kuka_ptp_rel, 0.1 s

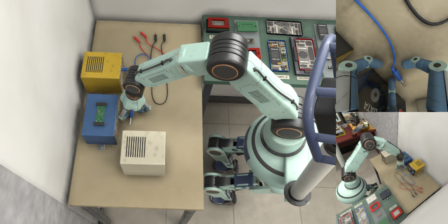R joints 4 28 98 2 36 -128, 525 -30 804, 14 0 -99, -54 84 -7, 46, tips 0 -31 133, 26 16 132, -27 15 132. Torso joints 163. Base. Camera 324 506 1995, 4 -42 -91, -99 -15 3

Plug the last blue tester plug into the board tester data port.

PTP_REL {A1 -0.06, A2 0.62, A3 -1.18, A4 -0.27, A5 1.79, A6 0.27}
GRIP(41.1)
SET_middle({middle_x 1.1, middle_y -0.6, middle_z 0.0})
